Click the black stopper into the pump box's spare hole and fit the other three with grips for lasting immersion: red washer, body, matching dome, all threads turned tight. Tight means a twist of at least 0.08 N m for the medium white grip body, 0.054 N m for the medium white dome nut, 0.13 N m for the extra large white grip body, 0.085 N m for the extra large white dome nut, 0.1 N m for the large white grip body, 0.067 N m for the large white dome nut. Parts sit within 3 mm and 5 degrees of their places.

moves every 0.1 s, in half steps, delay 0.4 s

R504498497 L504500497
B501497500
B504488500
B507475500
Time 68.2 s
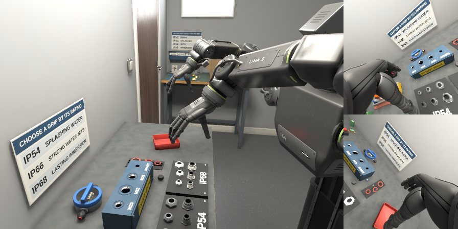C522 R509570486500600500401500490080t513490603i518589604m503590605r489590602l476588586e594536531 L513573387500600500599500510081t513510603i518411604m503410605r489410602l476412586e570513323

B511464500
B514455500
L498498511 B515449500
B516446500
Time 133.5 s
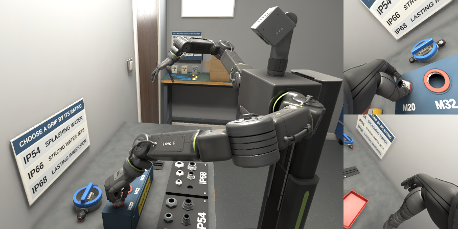C522 R489570534500600500401500490080t513490603i518589604m503590605r489590602l476588586e574536579 L460626385500600500597500522005t513473604i514447605m506464559r492466553l483467548e542556351

hold
hold
Lt497483494m500499499r500499498l500499499
Lt498487496i501511496r500499499
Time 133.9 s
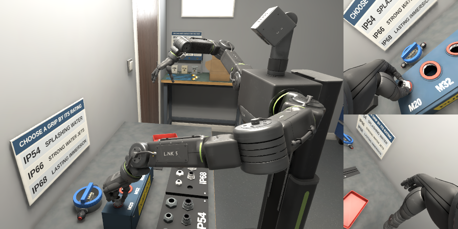C522 R489570533500600500401500490080t513490603i518589604m503590605r489590602l476588586e574536579 L459626385500600500599500485006t516473604i514447605m506464555r492466550l482467545e545557347

L502498500500496500500t499495499i500504499r499500500e495496505
L502496500500492500500t500501500i500499500m500501501r500501501l500501501e497490505
L504482499500492500500i500499500
L504466501500492500500t500501500i500498500
L509462504500490500500t500502500i500498500
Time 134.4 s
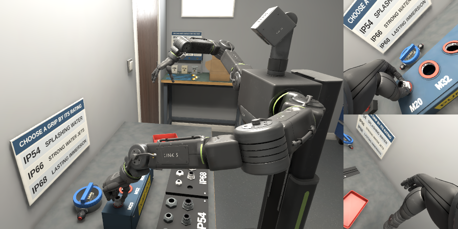C522 R490570534500600500401500490080t513490603i518589604m503590605r489590602l476588586e574536579 L459626385500600500598500482006t515474604i514447605m506463553r492466548l482466544e545557347

L516468511500488498500t500507500i500494500m500500501r500500501
L536474528500486500500t499509500i500493500m500500504r500500503l501500503
L555478547500484500500t498507500i499494500m500500505
L575486565500484500500t498504500i499496501m500500505l501501503
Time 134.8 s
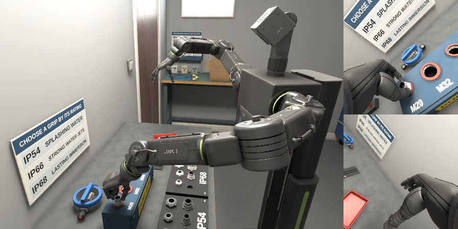C522 R489570534500600500401500490080t513490603i518589604m503590605r489590602l476588586e574536579 L459623385500600500599500487008t515476604i514445605m506464554r492467549l482467544e546554347

L589494577500484500500m499499505r500500502l500501502e504486499
L596504582500484500500t499501500e495490507
L599512583500484500500r500500502l500500501e486492515
L597518584502484498500m500500501l500500501e476502523
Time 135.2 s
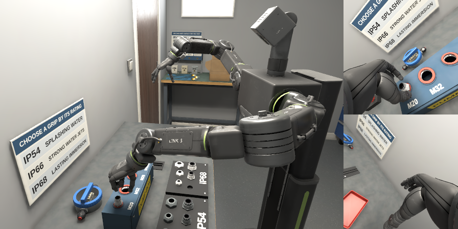C522 R489570534500600500401500490080t513490603i518589604m503590605r489590602l476588586e574536579 L466618391500600500600500496020t514484605i513438605m506464558r492467552l482467547e548552346

L597520584502484498500r500500502
L597524584502484498500l500500501e455508545
L599528585500484498500e444490561
L597530584500484498500e435470587
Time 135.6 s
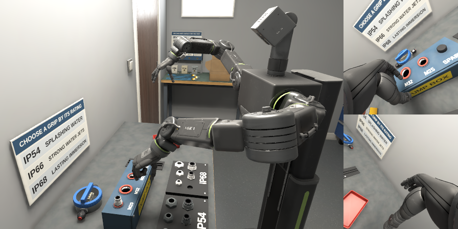C522 R490570534500600500401500490080t513490603i518589604m503590605r489590602l476588586e574536579 L482619405499600500600501506022t513485605i513437606m505463562r492467554l482468549e546550348

L596532582500484500500e431458612
L594534578500484500500e433456634
L589536575500484498500e440462647
L575534563500484498500e454470645
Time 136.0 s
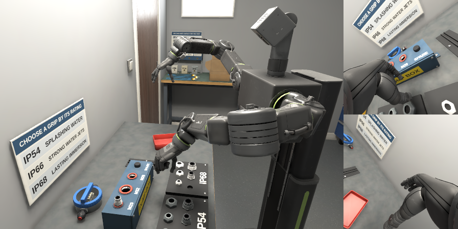C522 R489570534500600500401500490080t513490603i518589604m503590605r489590602l476588586e574536579 L497623418500600500599500515022t513485605i513437606m505463562r492467555l482468550e540551353

L560530550500484498500e471478627
L540524529500484500500e483486595
L523514514500484500500e493492560
Le497494529
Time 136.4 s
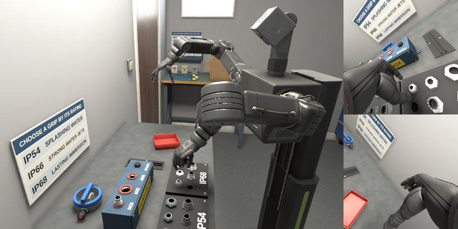C522 R489570534500600500401500490080t513490603i518589604m503590605r489590602l476588586e574536579 L515630434500600500597500525022t513485605i513437606m505463562r492467555l482468550e527542382

L504502499
hold
hold
hold
